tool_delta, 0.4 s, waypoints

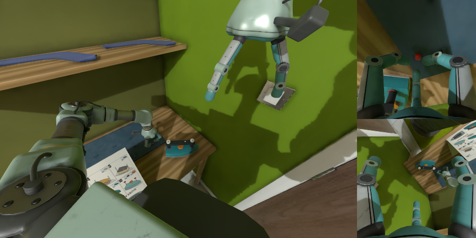R 131 132 251, 0 100 0, -91 0 42, 142, tips 0 -82 147, 71 41 147, -71 41 147. L -180 675 468, 0 100 0, -68 0 73, 26, tips 0 21 133, 18 -11 133, -18 -11 133. Base. Camera 718, 0 70 72, 100 0 0

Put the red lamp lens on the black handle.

R500500500 L495501540499499500501t500500500i500500500m500500500 B500500500
